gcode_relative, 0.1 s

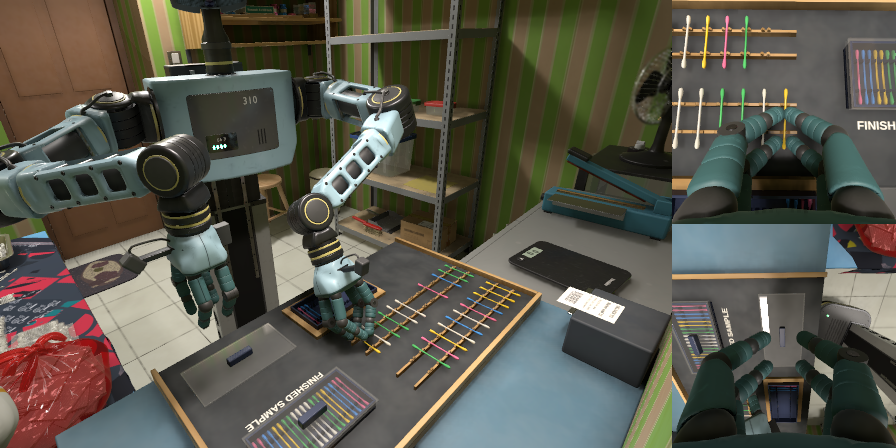R 489 -192 145, 0 0 -100, -98 -21 0, 26, tips 19 -21 131, 19 21 131, -19 21 131, -19 -21 131. L 555 33 39, 49 11 -86, 21 -98 0, 0, tips 19 7 131, 19 -7 131, -19 -9 132, -19 10 132. Base. Camera 986 -249 492, -78 45 -43, 51 86 -4

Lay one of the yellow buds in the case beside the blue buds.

T1 G91 G1 X0.4 Y0.0 Z-0.2 A0.0 B0.0 C0.0 S26.3
T2 G91 G1 X0.2 Y-0.1 Z4.5 A0.0 B0.0 C0.0 S0.1
T2 M100 (thumb) 0.0 -3.3 -0.9
T2 M100 (index) 0.0 5.0 -1.9
T2 M100 (middle) 0.0 4.9 -1.8
T2 M100 (ring) 0.0 -4.9 -1.9
